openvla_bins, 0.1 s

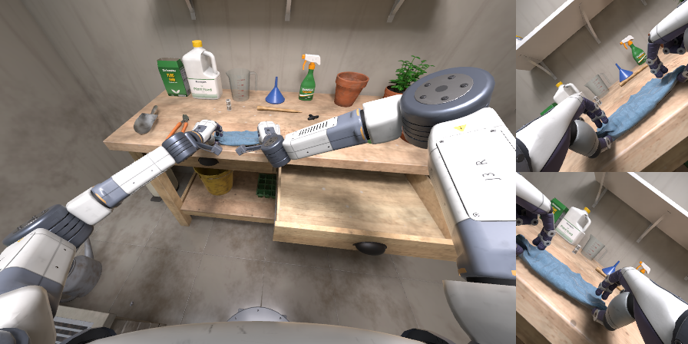R 18 -131 691, -6 15 99, -9 -99 14, 22, tips 15 28 124, 24 65 125, 6 65 125, -10 40 66, -22 40 59. L -163 -137 698, 14 16 98, -20 97 -13, 22, tips 15 -28 125, 23 -65 125, 6 -65 125, -10 -40 65, -22 -39 60. Base. Camera 608, 0 -69 -73

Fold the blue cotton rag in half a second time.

128 130 125 128 128 128 58 128 128 128 128 128 128 128 128 128 128 128 128 128 128 128 128 130 125 128 128 128 58 128 128 128 128 128 128 128 128 128 128 128 128 128 128 128 128 128 128
